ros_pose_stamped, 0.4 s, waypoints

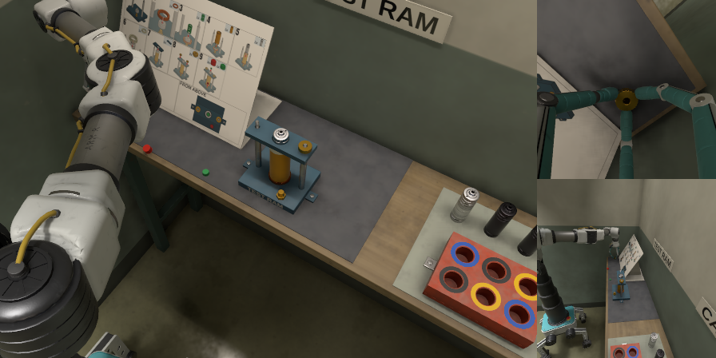R 666 167 21, 2 8 -100, -8 99 8, 23, tips 0 -18 199, 15 9 199, -15 9 199. Base. Camera -74 -487 938, 54 17 -82, 29 -96 0
pose: {position: {x: 0.6659, y: 0.1672, z: 0.0210}, orientation: {x: -0.038, y: 0.998, z: 0.039, w: 0.012}}
gripper: {position: 0.0226}
thumb: {thumb_x: 0.0000, thumb_y: -0.0176, thumb_z: 0.1985}
index: {index_x: 0.0153, index_y: 0.0093, index_z: 0.1990}
middle: {middle_x: -0.0153, middle_y: 0.0088, middle_z: 0.1987}
base: {forward: 0.0000, left: 0.0000, turn_left: 0.000}

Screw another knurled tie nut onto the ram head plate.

pose: {position: {x: 0.6409, y: 0.0702, z: 0.0758}, orientation: {x: -0.259, y: 0.965, z: 0.042, w: 0.002}}
gripper: {position: 0.0076}
thumb: {thumb_x: 0.0000, thumb_y: -0.0117, thumb_z: 0.1966}
index: {index_x: 0.0055, index_y: 0.0041, index_z: 0.1960}
middle: {middle_x: -0.0063, middle_y: 0.0038, middle_z: 0.1957}
base: {forward: 0.0000, left: 0.0001, turn_left: 0.000}
